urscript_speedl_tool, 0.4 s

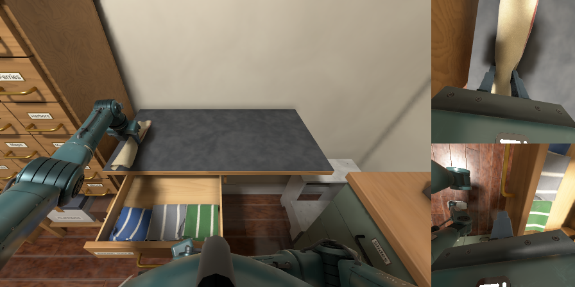R -73 556 131, -13 94 31, -35 -34 87, 0. L -356 500 568, -1 95 31, 100 1 0, 33. Base. Head 0 42. Camera 1379, 0 67 74, 100 0 0

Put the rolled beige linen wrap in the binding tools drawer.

speedl(in_tool([0.000, 0.000, 0.000, 0.00, 0.00, 0.00]), a=5) # right
rq_move(246) # right
speedl(in_tool([0.003, 0.000, -0.010, 0.00, 0.00, 0.00]), a=5) # left
rq_move(184) # left
set_base([0.000, 0.000, 0.000])
set_head([0.00, 0.00])
